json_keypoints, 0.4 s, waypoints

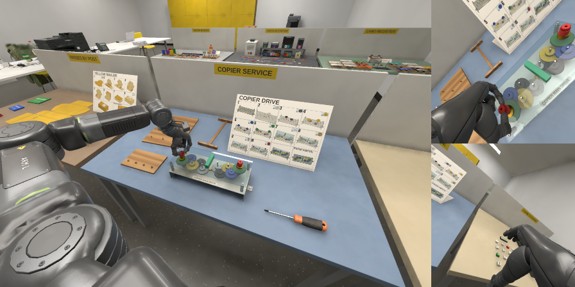R 405 -411 223, 42 2 -91, 91 5 42, 96, tips 15 -12 123, 21 106 124, 4 106 125, -13 107 122, -28 104 102. L 378 474 120, -29 -4 -95, -95 -10 30, 9, tips 17 -30 107, 20 -62 109, 7 -45 63, -11 -43 56, -22 -42 51. Base. Head 37 38. Camera 80 52 589, 60 47 -64, 60 -80 -3
{"right": {"points": [354.0, -413.6, 331.9, 352.1, -413.8, 198.6, 457.1, -408.6, 247.5], "thumb": [15.0, -12.1, 123.1], "index": [21.1, 105.7, 124.2], "middle": [4.0, 106.3, 125.3], "ring": [-12.5, 106.7, 121.6], "little": [-28.2, 104.4, 102.2]}, "left": {"points": [413.6, 479.4, 234.8, 364.7, 472.9, 124.5, 391.8, 475.7, 116.0], "thumb": [16.8, -30.3, 106.6], "index": [20.1, -62.3, 108.9], "middle": [6.6, -45.4, 62.9], "ring": [-10.5, -43.0, 56.0], "little": [-22.0, -41.6, 50.9]}, "base": [0.0, 0.0, 0.000], "head": [0.645, 0.662]}

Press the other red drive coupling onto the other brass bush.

{"right": {"points": [354.4, -413.4, 331.4, 352.7, -413.9, 198.1, 457.6, -408.6, 247.2], "thumb": [14.9, -12.0, 123.1], "ring": [-12.6, 106.7, 121.6]}, "left": {"points": [414.6, 479.4, 229.3, 367.3, 473.3, 118.7, 386.1, 475.3, 112.3], "thumb": [18.1, -41.8, 100.0], "index": [20.8, -49.3, 102.0], "middle": [6.6, -45.0, 63.2], "ring": [-10.7, -43.2, 55.6], "little": [-21.5, -41.2, 51.5]}, "base": [-0.6, -0.9, 0.000]}
